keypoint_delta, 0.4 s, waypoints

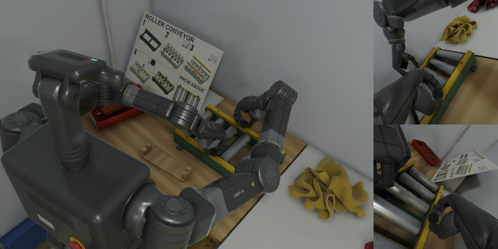R 223 941 890, 0 100 0, -74 0 67, 20, tips 15 29 124, 23 64 126, 6 63 125, -10 43 56, -22 42 50. L 102 940 757, 1 100 0, -92 0 -39, 20, tips 15 -28 124, 25 -63 126, 5 -63 125, -10 -43 56, -22 -42 51. Base. Camera 1026, 1 73 68, 100 -1 0

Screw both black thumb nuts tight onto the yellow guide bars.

R499501498472501501529501498t504529488i498482493m500488494r500500500l500500500 L501502500512499505485499494t504470488i496519493m501513495r500501500l500500500
